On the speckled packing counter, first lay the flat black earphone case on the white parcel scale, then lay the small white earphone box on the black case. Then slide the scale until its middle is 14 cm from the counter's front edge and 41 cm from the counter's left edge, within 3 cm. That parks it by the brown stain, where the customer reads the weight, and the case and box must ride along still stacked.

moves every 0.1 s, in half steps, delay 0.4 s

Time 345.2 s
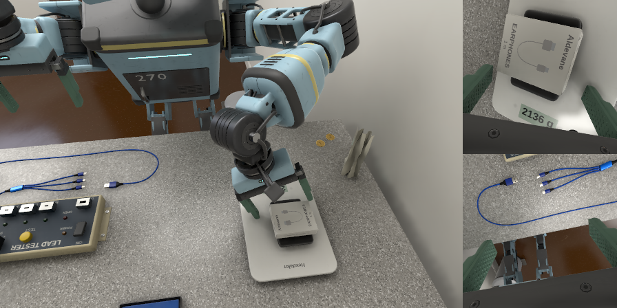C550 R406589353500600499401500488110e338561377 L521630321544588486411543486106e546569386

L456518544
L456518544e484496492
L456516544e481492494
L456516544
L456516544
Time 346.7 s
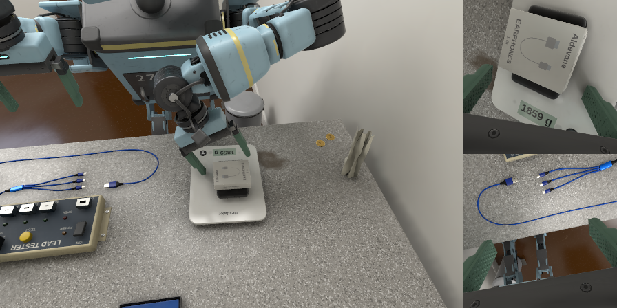C550 R406589353500600499401500488110e338561377 L491630350545588486411543486107e537562385

L468512532
L480512521
hold
hold
hold
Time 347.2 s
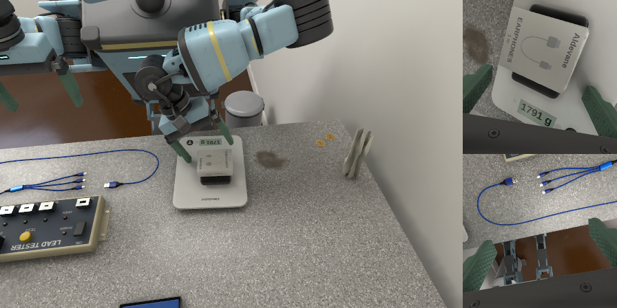C550 R406589353500600499401500488110e338561377 L482630359545588486411543486107e530561383

L495492509
L498470506
L505440497
L512418496e510464527
L516408497e514458534
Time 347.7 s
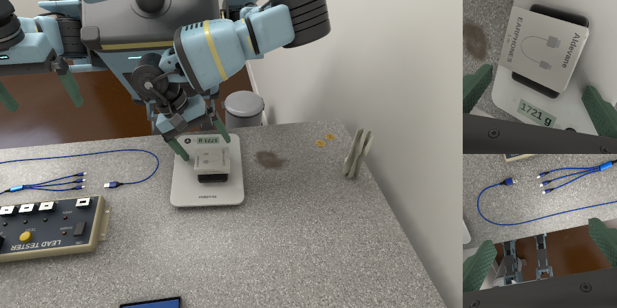C550 R406589353500600499401500488110e338561377 L481630360545588487411543487108e529560383

L519408500e516462533
L518422502e516470528
L516440501
L509468503
hold
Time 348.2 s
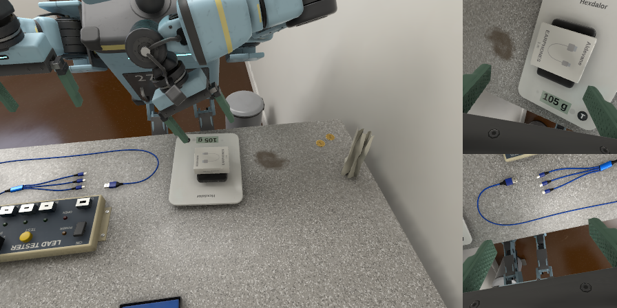C550 R406589353500600499401500488110e338561377 L483611360545589488411544489110e531553388

L500500500
hold
hold
hold
hold
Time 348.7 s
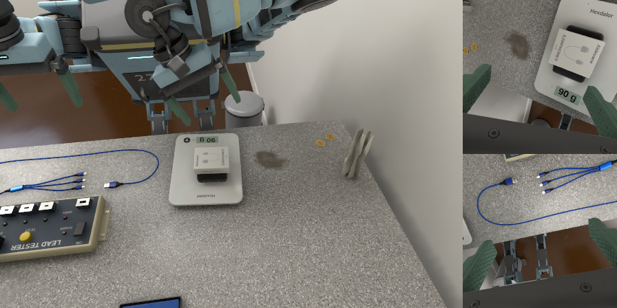C550 R406589353500600499401500488110e338561377 L486600361545589488411544489110e534548393

hold
hold
hold
hold
hold
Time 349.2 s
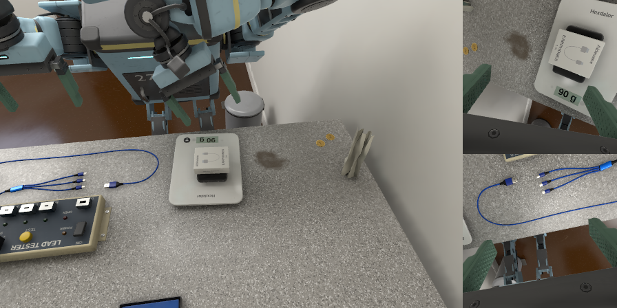C550 R406589353500600499401500488110e338561377 L486600361545589488411544489110e534548393

hold
hold
hold
hold
hold
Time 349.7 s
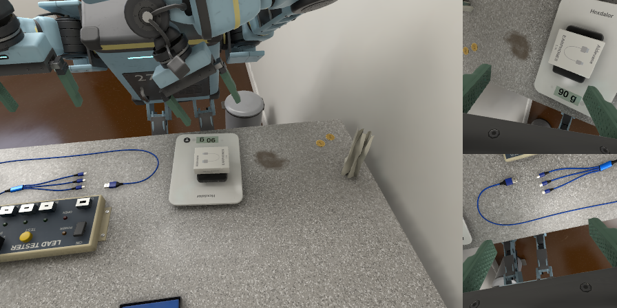C550 R406589353500600499401500488110e338561377 L486600361545589488411544489110e534548393

done
